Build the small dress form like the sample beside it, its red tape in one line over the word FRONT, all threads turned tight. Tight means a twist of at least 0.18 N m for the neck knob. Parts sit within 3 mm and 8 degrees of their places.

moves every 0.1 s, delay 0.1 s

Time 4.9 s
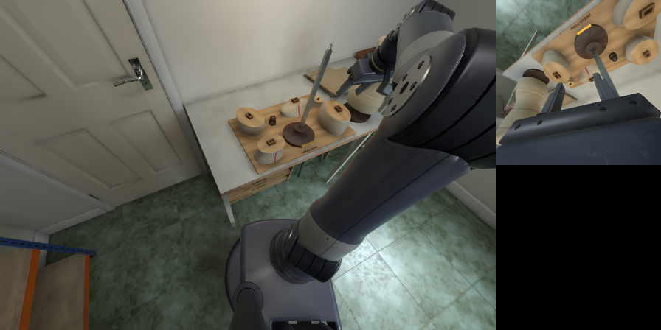C558 R588597383492591541402499481058e552529288

R531531530513495502500
R531532530512495503500
R529532530512496503500
R527532529512496503500
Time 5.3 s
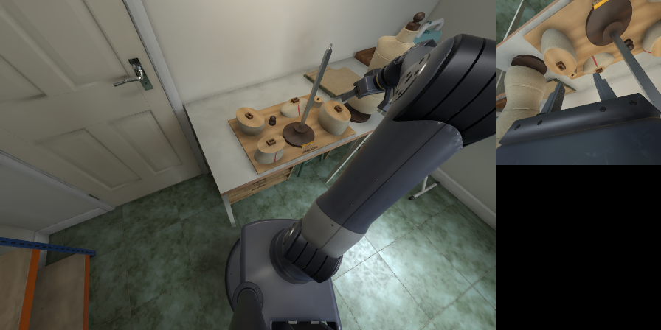C558 R602612396484582556404499474058e565537300

R522528526511496503500
R516524522509497502500
R509518517506499501500
R505515512503499501500
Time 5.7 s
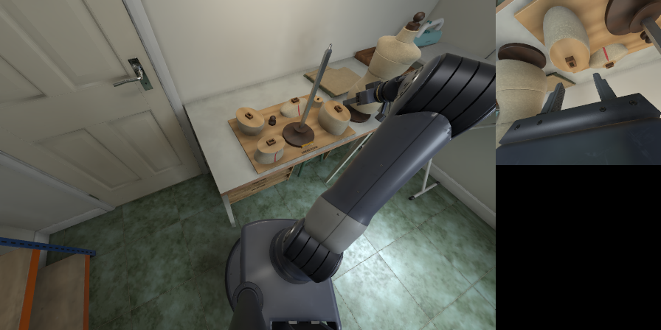C558 R610624406478572565405500469058e574546309

R501509507
R499505504501500500500
R499502502
hold
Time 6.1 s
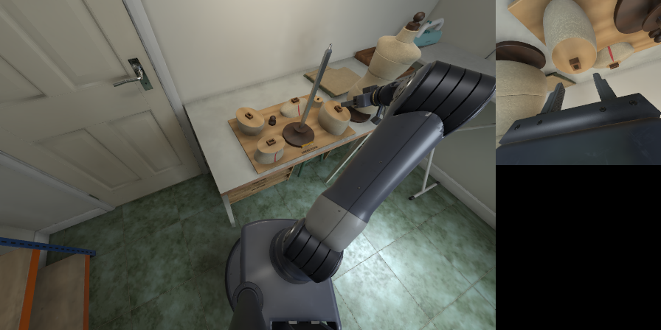C558 R611628410478571567405500468058e576548312

hold
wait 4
R499498499
hold
hold
